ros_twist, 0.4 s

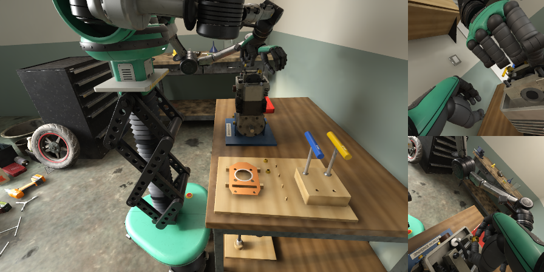R 406 128 1063, -1 4 -100, -39 92 4, 3, tips 17 33 106, 18 59 108, 6 44 68, -10 41 60, -22 40 55. L 534 167 1041, 32 -49 -81, -42 69 -59, 16, tips 15 -31 124, 21 -62 125, 4 -62 125, -12 -63 122, -28 -65 109. Base. Camera 313 -736 1242, -11 85 -51, 99 9 -6

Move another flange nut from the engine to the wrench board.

right_twist: {linear: {x: 0.042, y: -0.204, z: 0.011}, angular: {x: 0.00, y: 0.00, z: -0.58}}
right_gripper: {position: 0.000}
right_thumb: {thumb_x: 0.000, thumb_y: 0.000, thumb_z: 0.000}
right_index: {index_x: 0.000, index_y: 0.000, index_z: 0.000}
right_middle: {middle_x: 0.000, middle_y: 0.000, middle_z: 0.000}
right_ring: {ring_x: 0.000, ring_y: 0.000, ring_z: 0.000}
right_little: {little_x: 0.000, little_y: 0.000, little_z: 0.000}
left_twist: {linear: {x: 0.000, y: 0.000, z: 0.000}, angular: {x: 0.00, y: 0.00, z: 0.00}}
left_gripper: {position: 0.016}
left_thumb: {thumb_x: 0.000, thumb_y: 0.000, thumb_z: 0.000}
left_index: {index_x: 0.000, index_y: 0.000, index_z: 0.000}
left_middle: {middle_x: 0.000, middle_y: 0.000, middle_z: 0.000}
left_ring: {ring_x: 0.000, ring_y: 0.000, ring_z: 0.000}
left_little: {little_x: 0.000, little_y: 0.000, little_z: 0.000}
cmd_vel: {linear: {x: 0.000, y: 0.000}, angular: {z: 0.000}}
